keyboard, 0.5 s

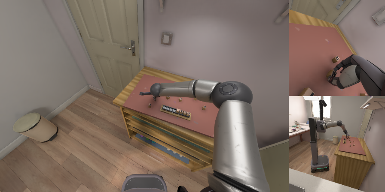R 76 541 469, 0 100 0, 25 0 97, 8, tips 13 24 104, 13 52 105, 5 37 59, -8 34 53. Base. Head 0 48. Camera 1433, 0 74 67, 100 0 0

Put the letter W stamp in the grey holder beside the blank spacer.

> d10 r32 s9 k1 e1 x8 thumb 0 -2 0 index -1 3 0 middle 0 0 -3 ring 0 1 -3
